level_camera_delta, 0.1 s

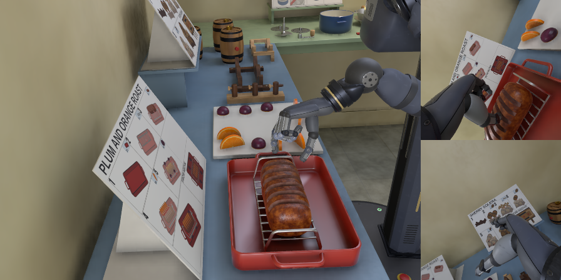R 134 161 1424, -53 35 -77, -83 -5 55, 96, tips 15 -12 123, 21 106 124, 4 106 125, -13 107 122, -28 104 102. L 145 458 732, -30 89 -35, 93 18 -33, 32, tips 15 -13 125, 15 -76 126, 6 -44 75, -10 -40 67, -21 -39 60. Base. Camera 591, -3 50 87, 100 6 0

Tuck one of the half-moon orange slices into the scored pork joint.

R500500500 L505499514499519501487t500491500i500509500m500500500r500500500l500500500 B500500500
